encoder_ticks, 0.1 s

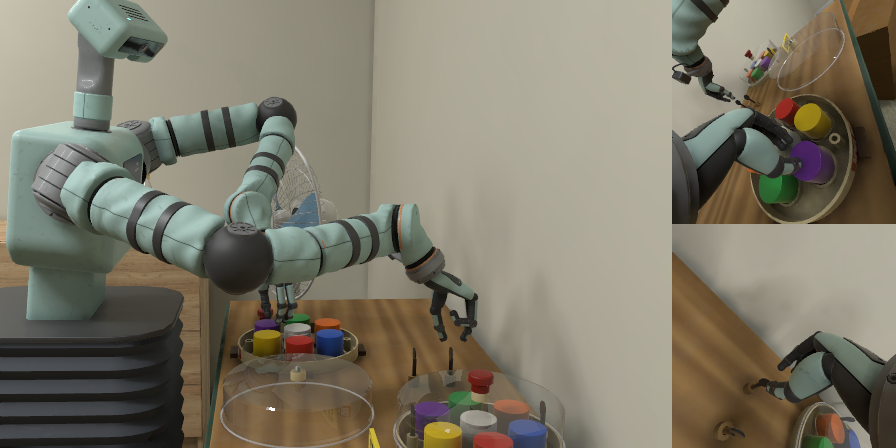R joints 66 50 -52 80 71 -77 66, 645 -232 941, 0 0 -100, 100 -1 0, 11, tips 13 23 104, 13 56 106, 5 36 62. L joints 108 33 -108 124 53 -53 104, 358 -52 920, -1 1 -100, -63 78 1, 21, tips 13 -23 105, 18 -57 106, 4 -56 106. Torso joints 258. Base. Camera 348 -1365 1330, 9 98 -18, 100 -9 2
2794,2616,1460,2962,2855,1166,2802,11,13,23,104,13,56,106,5,36,62,3279,2424,822,3455,2655,1450,3230,21,13,-23,105,18,-57,106,4,-56,106,258,0,0,2048

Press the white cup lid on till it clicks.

2795,2619,1461,2967,2857,1164,2805,11,13,23,104,13,56,105,5,37,63,3300,2403,819,3381,2692,1511,3166,21,13,-23,104,18,-57,106,4,-56,105,257,0,0,2048
